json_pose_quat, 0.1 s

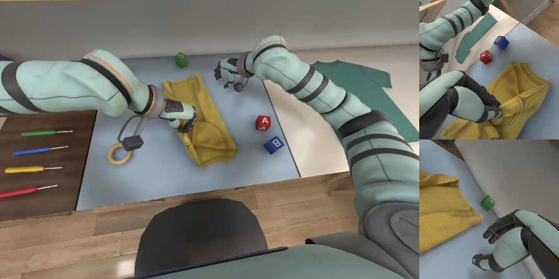R 605 -130 67, 15 10 -98, 85 50 18, 30, tips 13 18 105, 17 60 105, 3 61 105. L 406 11 102, 0 0 -100, -25 97 0, 0, tips 13 -30 106, 18 -41 105, 5 -38 105. Base. Head -9 49. Camera 219 -12 439, 40 -10 -91, -14 -99 4
{"right": {"position": [0.605, -0.130, 0.067], "rotation": [0.043, 0.495, 0.864, 0.080], "gripper": 0.030, "thumb": [0.013, 0.018, 0.105], "index": [0.017, 0.060, 0.105], "middle": [0.003, 0.061, 0.105]}, "left": {"position": [0.406, 0.011, 0.102], "rotation": [0.001, 0.126, -0.992, 0.000], "gripper": 0.000, "thumb": [0.013, -0.030, 0.106], "index": [0.018, -0.041, 0.105], "middle": [0.005, -0.038, 0.105]}, "base": [0.000, 0.000, 0.000], "head": [-0.150, 0.849]}

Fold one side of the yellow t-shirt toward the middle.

{"left": {"position": [0.405, 0.021, 0.114], "rotation": [-0.002, 0.126, -0.992, 0.000], "thumb": [0.017, -0.062, 0.090], "index": [0.015, -0.020, 0.094], "middle": [0.004, -0.030, 0.100]}}
